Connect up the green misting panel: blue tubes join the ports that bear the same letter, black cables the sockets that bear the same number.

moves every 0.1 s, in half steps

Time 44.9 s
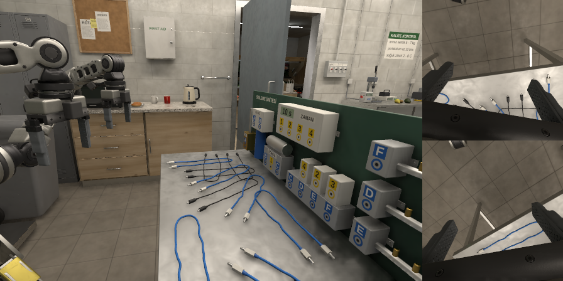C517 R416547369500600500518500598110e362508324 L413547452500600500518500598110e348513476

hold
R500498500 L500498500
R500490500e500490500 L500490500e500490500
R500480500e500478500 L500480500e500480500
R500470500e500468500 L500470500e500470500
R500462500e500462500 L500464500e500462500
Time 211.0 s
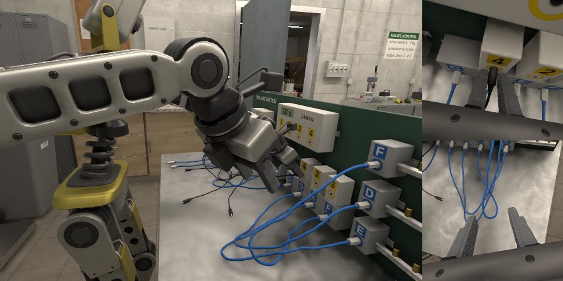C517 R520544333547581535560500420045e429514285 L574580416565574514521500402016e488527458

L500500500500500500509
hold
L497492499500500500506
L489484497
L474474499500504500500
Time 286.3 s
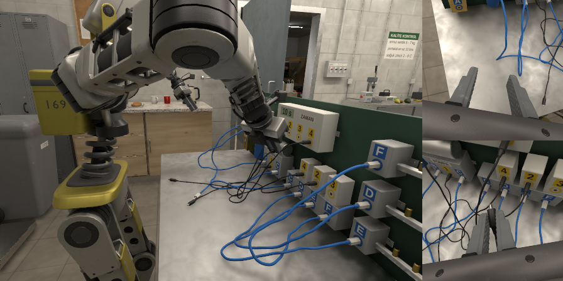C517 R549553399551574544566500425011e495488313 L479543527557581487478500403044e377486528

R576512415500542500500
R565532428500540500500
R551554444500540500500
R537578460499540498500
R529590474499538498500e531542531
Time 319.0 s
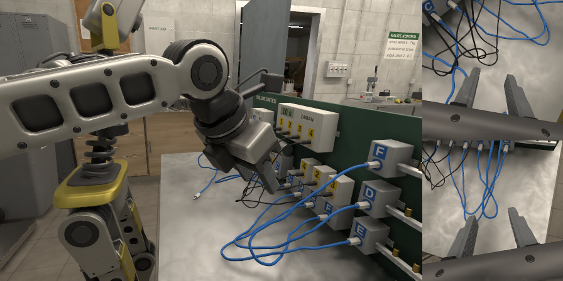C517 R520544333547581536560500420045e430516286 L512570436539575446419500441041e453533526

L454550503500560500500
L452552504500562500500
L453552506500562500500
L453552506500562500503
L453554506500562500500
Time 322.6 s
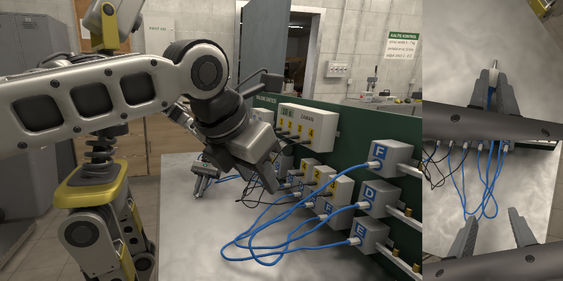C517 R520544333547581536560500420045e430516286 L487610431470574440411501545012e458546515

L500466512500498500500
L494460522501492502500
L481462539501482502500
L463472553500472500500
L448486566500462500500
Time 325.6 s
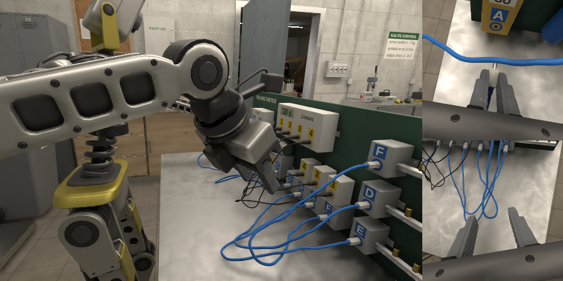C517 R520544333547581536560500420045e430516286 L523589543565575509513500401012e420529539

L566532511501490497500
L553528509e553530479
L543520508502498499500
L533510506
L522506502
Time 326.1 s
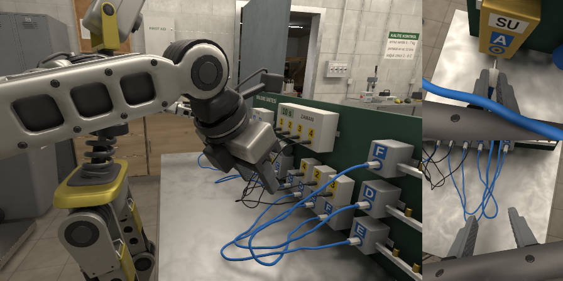C517 R520544333547581536560500420045e430516286 L539596546565574514520500402012e433537533

L510502501
hold
hold
hold
hold
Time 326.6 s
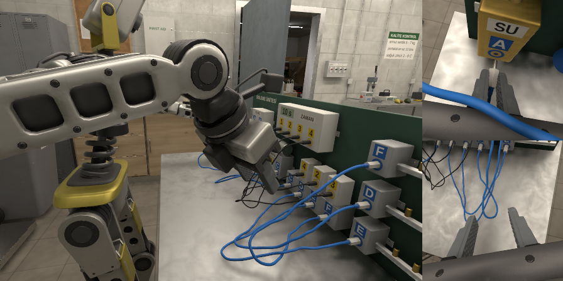C517 R520544333547581536560500420045e430516286 L540596546566574514520501402012e434538533

L506502503
L513504506500498500500
L516502504
L515500503
L514500504
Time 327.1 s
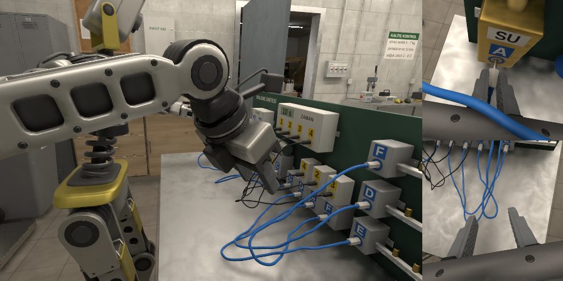C517 R520544333547581536560500420045e430516286 L543597548565574514521500402012e438539531

L513500502
L509498504500500500500
hold
hold
L514498504501500497500
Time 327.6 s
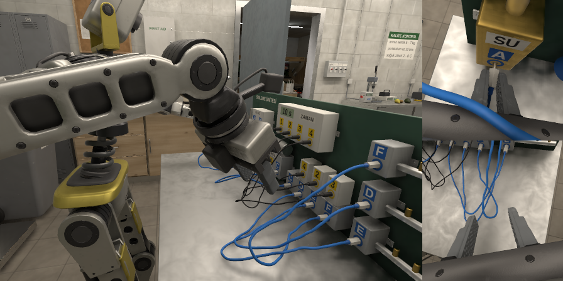C517 R520544333547581536560500420045e430516286 L544597548565575514520500402012e439539531

L521496504500500496500
L525494504501498495500
L527492503501498495500
L531490503501500493500
L537490504501500490500
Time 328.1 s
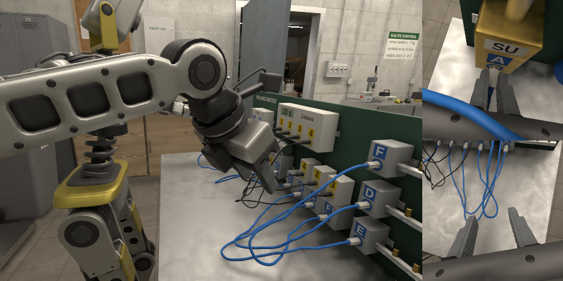C517 R520544333547580536560500420045e430516286 L546597548565575514521500402012e441539529

L543488503502500487500
L546486504
hold
hold
hold
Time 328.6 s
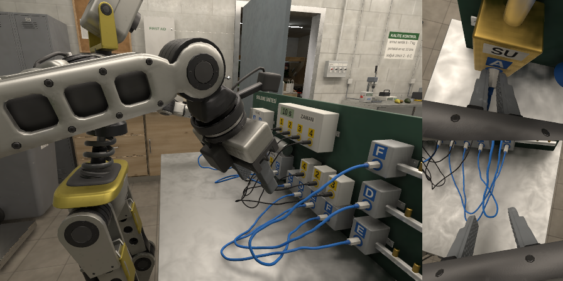C517 R520544333548580536560500420045e430516286 L547597548565575514521500402012e443539529

hold
hold
L531490503501500490500
L519494501501500493500
L507498501501500497500
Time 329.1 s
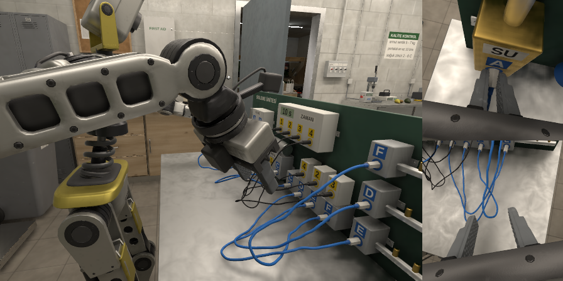C517 R520544333547581536560500420045e430516286 L547597548565575514521500402012e442539529

L497500499500500500500
L494502501501500502500
R500500500500498500500
hold
L494502501
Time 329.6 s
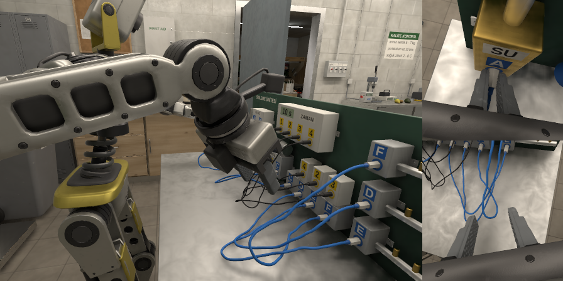C517 R521544333547581536560500420045e430516286 L547597548565575514521501402012e442539529

L500500500500500500500 B500500500
hold
hold
hold
L497500502500500500510
L494500501499500503512
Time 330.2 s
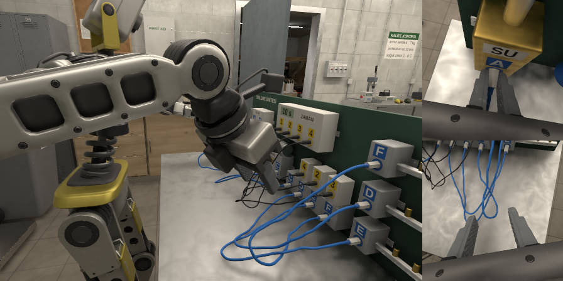C517 R520544333547581536560500420045e430516286 L547597548565575514521501402022e442539529

hold
L500496500500500500507
L495488499
L485480497
L468470493
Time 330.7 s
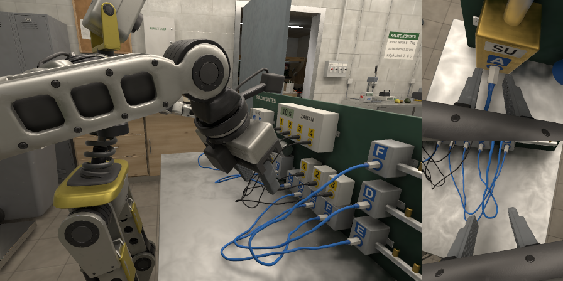C517 R520544333547581536560500420045e430516286 L545594548564575514521500402031e439538531

L456464488
L445466485
L438474485
L433482483499500503500
L431486480498500504503
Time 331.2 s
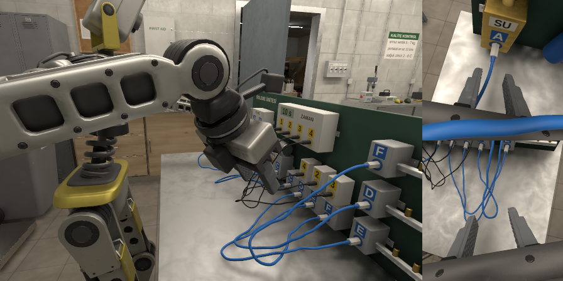C517 R520544333547581536560500420045e430516286 L530587544564575514521501402031e424530538

L427488477498502504500
L422488473498506504504
L418484469499510505500
L413480464499514505507
L414474462499516505500
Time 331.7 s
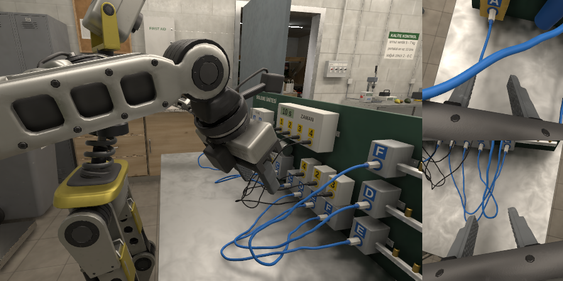C517 R520544333547581536560500420045e430516286 L509582536562578509515500401045e408513541

L417464460499520505507
L426448459499522505500
L435434459500524504505
L448426461499524503500e460406470
L460426465499522503500
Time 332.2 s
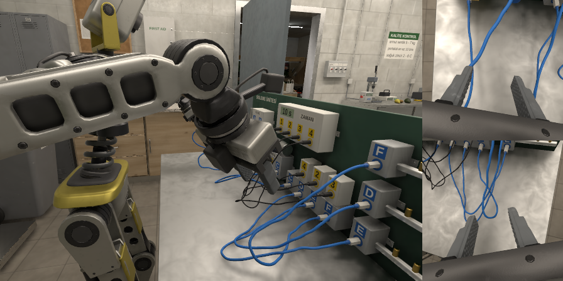C517 R520544333547581536560500420045e430516286 L490568525559581497495500400057e397486537

L473442476501516502500
L484462484500512500500
L493482492
L497494499500502500503
L500500500
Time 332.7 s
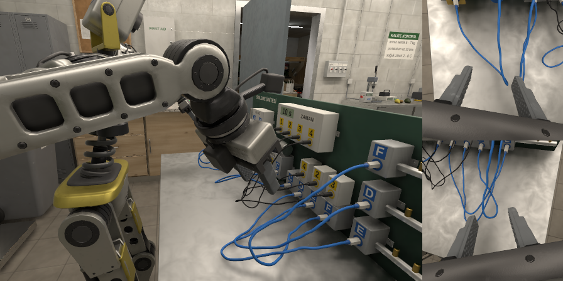C517 R520544333547581536560500420045e430516286 L486559521558581492486500401060e392477532

hold
hold
hold
hold
hold
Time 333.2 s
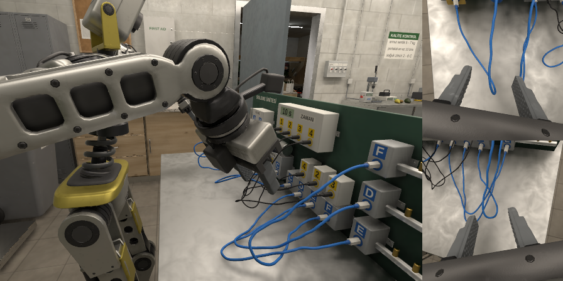C517 R520544333547581536560500420045e430516286 L486559521558581492486500401060e392477532

hold
hold
hold
hold
hold
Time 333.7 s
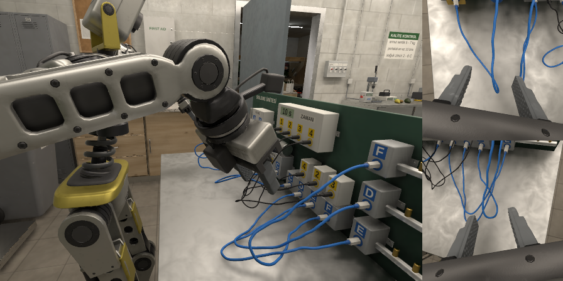C517 R520544333547581536560500420045e430516286 L486559521558581492486500401060e392477532

hold
hold
hold
hold
hold
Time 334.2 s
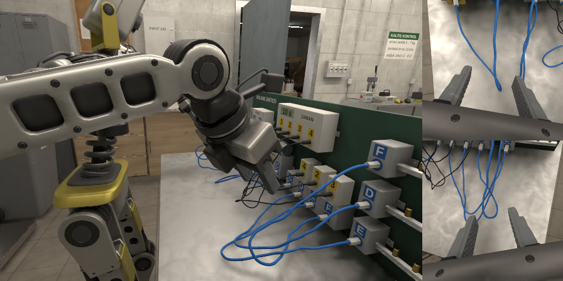C517 R520544333547581536560500420045e430516286 L486559521558581492486500401060e392477532

hold
hold
hold
hold
hold
